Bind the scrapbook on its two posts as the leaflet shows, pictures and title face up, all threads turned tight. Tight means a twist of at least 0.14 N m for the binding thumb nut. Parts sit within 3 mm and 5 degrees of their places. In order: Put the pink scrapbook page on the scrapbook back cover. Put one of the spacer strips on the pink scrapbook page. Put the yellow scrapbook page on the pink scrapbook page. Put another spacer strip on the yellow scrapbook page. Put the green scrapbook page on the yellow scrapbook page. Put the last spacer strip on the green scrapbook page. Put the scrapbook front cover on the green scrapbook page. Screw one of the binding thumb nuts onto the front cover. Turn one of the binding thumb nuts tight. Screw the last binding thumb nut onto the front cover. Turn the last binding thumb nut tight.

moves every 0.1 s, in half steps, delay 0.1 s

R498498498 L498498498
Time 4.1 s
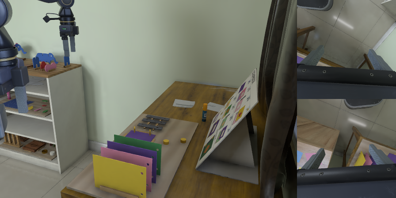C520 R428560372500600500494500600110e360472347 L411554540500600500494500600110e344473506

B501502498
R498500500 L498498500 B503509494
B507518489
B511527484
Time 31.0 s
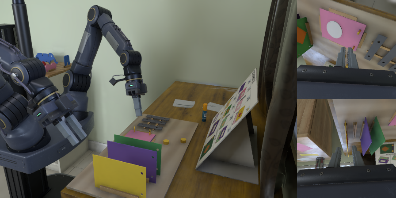C520 R456587401560577477536500593026e353512439 L494603477515591461524535590006e445513557

L527502542535512508500
L525500541535512510500e532516472
L522500537531510510500
L520500533527508510500
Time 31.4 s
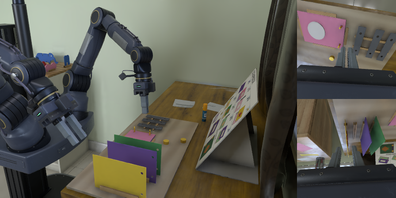C520 R456587401560577477536500593026e353512439 L500603486506599484532513594006e450516551

L514500523520506507500
L509500515514504505500
L503498508
hold
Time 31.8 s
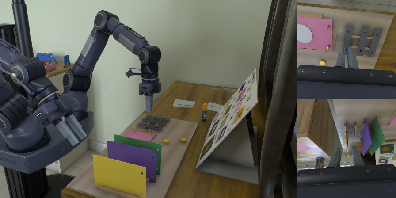C520 R456587401560577477536500593026e353512439 L504603491500600499536501593006e454519546

hold
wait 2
R504502498 L500504500500500500530
R510508495 L500512502
R520516493 L500524502
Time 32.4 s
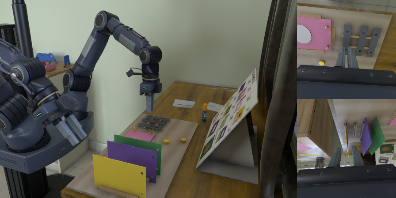C520 R456587401560577477536500593026e353512439 L504603491499600500536500593006e455519546

R527522490 L498532502
R533528488498500498500 L500540500500500498500
R535532488 L500542500
R533534490 L498544500
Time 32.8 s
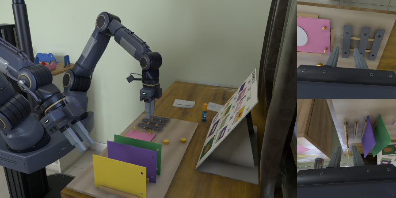C520 R462592398560577477536500593026e361512436 L504610491500600500536500593036e456520545

R527532490 L500540502
R520526493 L498534502
R516522495 L498528502
R510512497 L498518500
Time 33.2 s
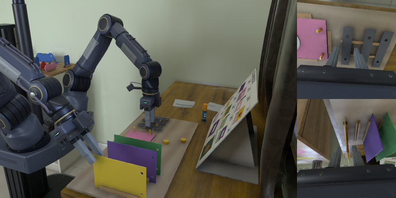C520 R468599396560576477536500593026e371512431 L504619491500600500536500593036e459522543

R504506498 L498512500
R500502500 L498504502
R500500502
R500498502
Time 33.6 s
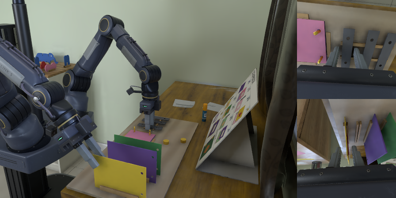C520 R470601395560576477536500593026e373512430 L504622491500600500536500593036e460523542

hold
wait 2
R498498502500500500474 L500498500500500500464
hold
L498500502
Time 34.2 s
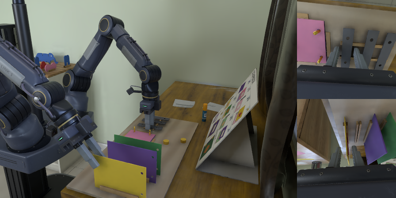C520 R470601395560576477536500593026e374512430 L504622491500600500536500593036e460523542

hold
hold
hold
hold
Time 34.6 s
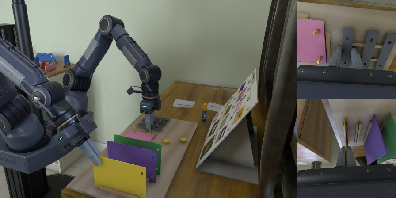C520 R470601395560576477536500593001e374512430 L504622491500600500536500593023e460523542

hold
L498492500
L498482500
L496470494
L491462485
L480464467
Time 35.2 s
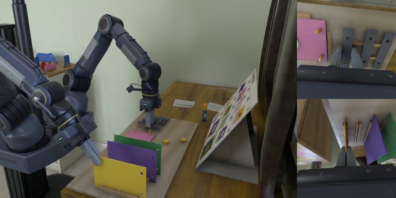C520 R470601395560576477536500593001e374512430 L504619491500600500536500593023e459522542

L473472454
L469490448
L473504454
L480510469
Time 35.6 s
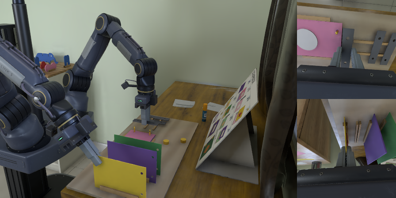C520 R470601395560576477536500593001e374512430 L499613482500600500536500593023e456521538

L489508483
hold
hold
hold
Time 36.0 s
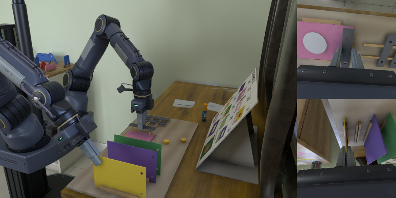C520 R470601395560576477536500593001e374512430 L496615477500600500536500593023e456522535

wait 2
L498500502
L498504502
L500508502
L500510502
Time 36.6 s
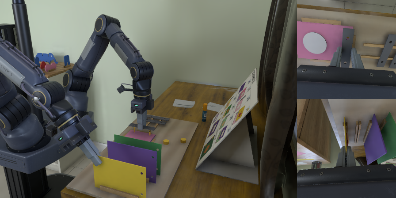C520 R470601395560576477536500593001e374512430 L496616477500600500536500593023e456522535

L498510502
L498510502
L498510502
L500510502
